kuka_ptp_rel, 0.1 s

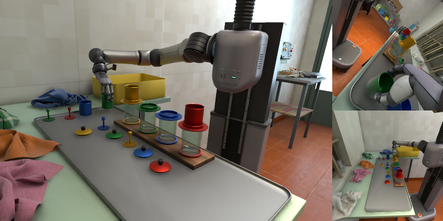R joints 125 115 61 85 -67 -95 -93, 273 -486 66, 0 0 -100, 36 93 0, 45, tips 13 11 104, 20 68 105, 5 68 105, -8 34 52. Torso joints 752. Base. Camera 910 288 327, -78 -55 -30, -59 81 6

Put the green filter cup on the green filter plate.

PTP_REL {A1 0.92, A2 -0.04, A3 2.80, A4 2.52, A5 0.26, A6 -2.26, A7 3.98}
GRIP(30.0)
